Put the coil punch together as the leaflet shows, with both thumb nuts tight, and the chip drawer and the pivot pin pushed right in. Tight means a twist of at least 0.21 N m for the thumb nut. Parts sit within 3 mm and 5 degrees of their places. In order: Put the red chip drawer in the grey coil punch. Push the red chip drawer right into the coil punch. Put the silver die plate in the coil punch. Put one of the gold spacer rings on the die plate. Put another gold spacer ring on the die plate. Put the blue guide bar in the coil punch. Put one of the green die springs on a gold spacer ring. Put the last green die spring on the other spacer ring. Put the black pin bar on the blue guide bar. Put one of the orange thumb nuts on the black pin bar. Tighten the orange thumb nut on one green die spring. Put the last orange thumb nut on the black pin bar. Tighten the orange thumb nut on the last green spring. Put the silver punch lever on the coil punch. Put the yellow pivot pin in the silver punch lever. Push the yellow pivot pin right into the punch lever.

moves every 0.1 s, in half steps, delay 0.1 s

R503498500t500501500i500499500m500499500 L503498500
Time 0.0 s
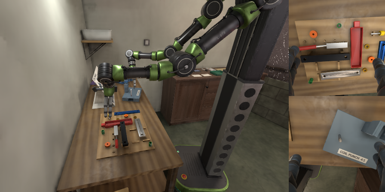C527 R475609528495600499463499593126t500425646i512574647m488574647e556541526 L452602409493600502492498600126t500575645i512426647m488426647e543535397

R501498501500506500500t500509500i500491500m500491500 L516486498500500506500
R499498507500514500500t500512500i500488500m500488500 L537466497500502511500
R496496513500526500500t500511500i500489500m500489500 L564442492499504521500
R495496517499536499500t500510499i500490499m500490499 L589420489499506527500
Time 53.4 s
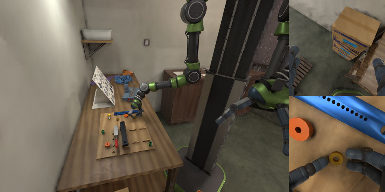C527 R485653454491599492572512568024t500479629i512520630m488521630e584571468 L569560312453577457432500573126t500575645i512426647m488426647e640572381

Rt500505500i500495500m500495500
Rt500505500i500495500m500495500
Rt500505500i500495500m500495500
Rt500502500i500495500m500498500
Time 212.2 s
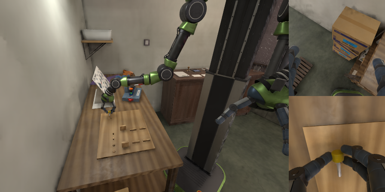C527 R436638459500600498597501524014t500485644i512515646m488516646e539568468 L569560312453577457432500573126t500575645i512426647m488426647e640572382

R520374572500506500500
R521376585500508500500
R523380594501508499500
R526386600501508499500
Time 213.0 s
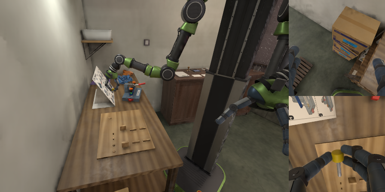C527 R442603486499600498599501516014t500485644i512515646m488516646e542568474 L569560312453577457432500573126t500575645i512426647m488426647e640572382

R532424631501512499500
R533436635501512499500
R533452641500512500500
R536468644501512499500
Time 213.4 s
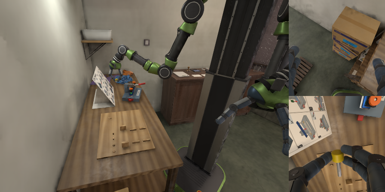C527 R447592506500600499600500510014t500485644i512515646m488516646e539567481 L569560312453577457432500573126t500575645i512426647m488426647e640572382

R536486646500512500500
R536506646501512499500
R535526645503512500500
R533542641503512500500
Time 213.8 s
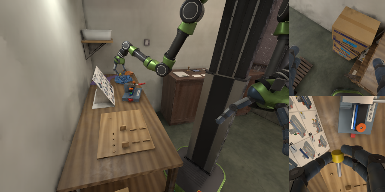C527 R452590529500600499600500503014t500485644i512515646m488516646e538565489 L569560313453577457432500573126t500575645i512426647m488426647e640572382

R533556635501512501500
R533568630501512501500
R532580623501512501500
R530590618503510500500
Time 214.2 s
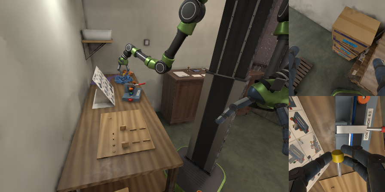C527 R456599550500600499600500497014t500485644i512515646m488516646e537563496 L569560313453577457432500573126t500575645i512426647m488426647e640572381

R527600607503510500500
R526602597503508500500
R522598577501508501500
R518584559
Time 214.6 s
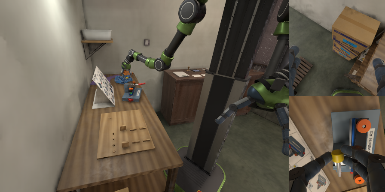C527 R460614567500600499600500492014t500485644i512515646m488516646e536559504 L569560313453577457432500573126t500575645i512426647m488426647e640572381

R512556537
hold
hold
hold
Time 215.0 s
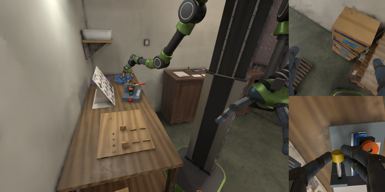C527 R461623573500600499600500490014t500485644i512515646m488516646e535558507 L569560313453577457432500573126t500575645i512426647m488426647e640572381

hold
hold
R500502492
R498506482
R497504477
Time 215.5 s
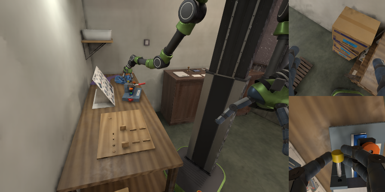C527 R461624572500600500600500490014t500485644i512515646m488516646e536558506 L569560313453577457432500573126t500575645i512426647m488426647e640572381

R500502477
R500500480
R501500479
R500498480t500509497i500490496m500490496
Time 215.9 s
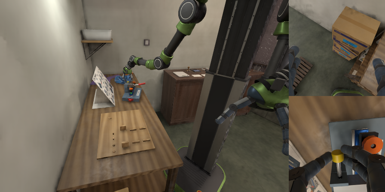C527 R461625569500600500600500490014t500485644i512515646m488516646e536559504 L569560312453577457432500573126t500575645i512426647m488426647e640572381

R501498482
R501498487
hold
hold
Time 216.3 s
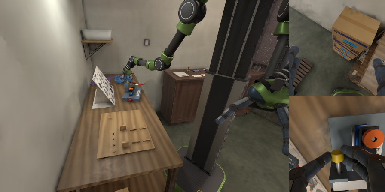C527 R460625566500600500600500490014t500484645i512515646m488516646e537560502 L569560313453577457432500573126t500575645i512426647m488426647e640572381

R503498497
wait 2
R501498493
R501498487
R501498482
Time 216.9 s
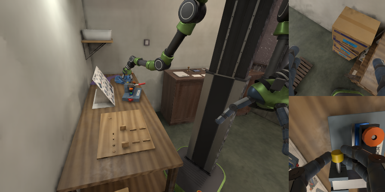C527 R460625566500600500600500490014t500484645i512515646m488516646e537561501 L569560313453577457432500573126t500575645i512426647m488426647e640572381

R501498482
hold
R501498493
R501498496
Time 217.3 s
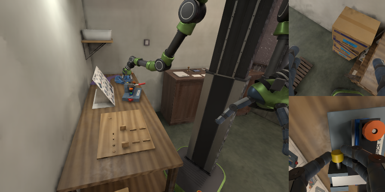C527 R460625563500600500600500490014t500484645i512515646m488516646e538561500 L569560312453577457432500573126t500575645i512426647m488426647e640572381

hold
hold
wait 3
R504496499
hold
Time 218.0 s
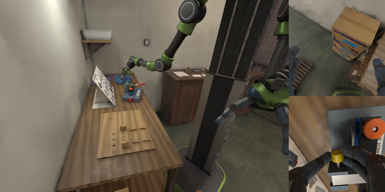C527 R460625563500600500600500490014t500484645i512515646m488516646e538562500 L569560313453577457432500573126t500575645i512426647m488426647e640572381

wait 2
Rt500508497i500493497m500493497
Rt500503499i500498499m500498499
Rt500499500i500501500m500501500
Rt500498500i500502500m500502500
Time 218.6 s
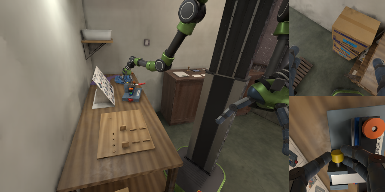C527 R460624563500600500600500490016t500483645i512516646m488517646e538562500 L569560313453577457432500573126t500575645i512426647m488426647e640572381

Rt500497500i500503500m500503500
Rt500496500i500504500m500504500
Rt500494500i500506500m500506500
Rm500504500
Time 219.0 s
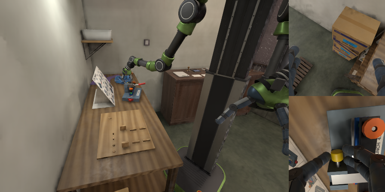C527 R460624563500600500600500490025t500479645i512520646m488521646e538562500 L569560313453577457432500573126t500575645i512426647m488426647e640572381

hold
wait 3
R503498503
R506496520
R506494539500502500500
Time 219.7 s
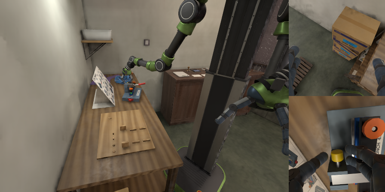C527 R460624563500600500600500490030t500475645i512523646m488523646e538561500 L569560313453577457432500573126t500575645i512426647m488426647e640572381

R494494550
R482494547
R474496527
R473496508
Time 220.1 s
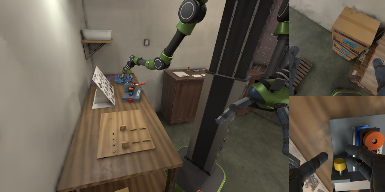C527 R459624570500600500599500489030t500475645i512523646m488523646e534557506 L569560313453577457432500573126t500575645i512426647m488426647e640572381

R480496489
R488498478
R494496475
R497498475
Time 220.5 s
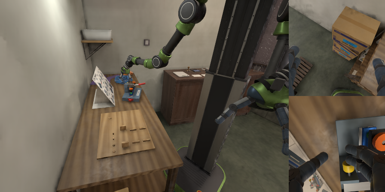C527 R455624569500600500599500489030t500475645i512523646m488523646e533557505 L569560312453577457432500573126t500575645i512426647m488426647e640572381

R500498480
hold
hold
R503498497500500500500
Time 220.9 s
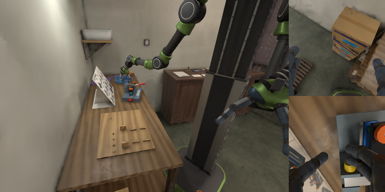C527 R455624566500600500599500489031t500475645i512523646m488523646e533558504 L569560313453577457432500573126t500575645i512426647m488426647e640572381

Rm500500501
hold
R504496499t500495500i500505500m500506500
R504486510t500490500i500510500m500512500
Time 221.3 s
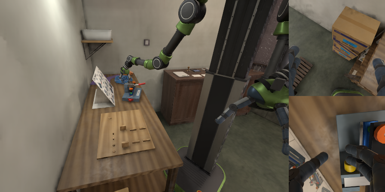C527 R455624566500600500599500490032t500475645i512524646m488524647e533558503 L569560313453577457432500573126t500575645i512426647m488426647e640572381

R505470521m500514500
R509438525m500512500
R515408522m500504500
R533390515m500498500
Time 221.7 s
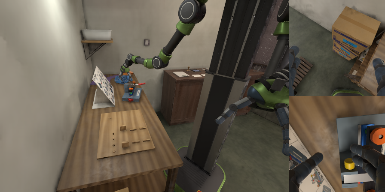C527 R455616569500600500599500490052t500466645i512533646m488537647e533557505 L569560312453577457432500573126t500575645i512426647m488426647e640572381

R555386509
R575394506m500497500
R582402504
R579418502
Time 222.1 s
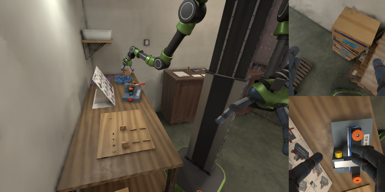C527 R465600570499600500599501489051t500466645i512533646m488534647e538560504 L569560312453577457432500573126t500575645i512426647m488426647e640572381

R567434503
R547458501
hold
hold
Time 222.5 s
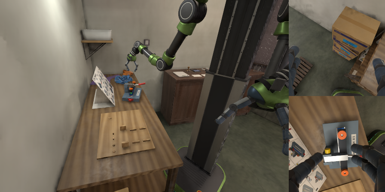C527 R473592571499600500599501489050t500466645i512533646m488534647e541561504 L569560313453577457432500573126t500575645i512426647m488426647e640572381

hold
hold
hold
hold
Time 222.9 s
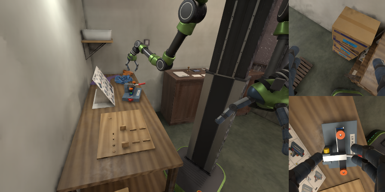C527 R473592571500600500599500489050t500466645i512533646m488534647e541561504 L569560313453577457432500573126t500575645i512426647m488426647e640572381

hold
hold
hold
hold
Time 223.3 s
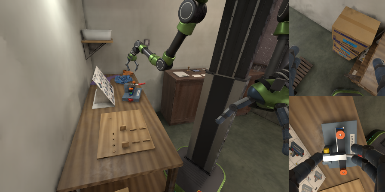C527 R473592571500600500599500489050t500466645i512533646m488534647e541561504 L569560313453577457432500573126t500575645i512426647m488426647e640572381

done
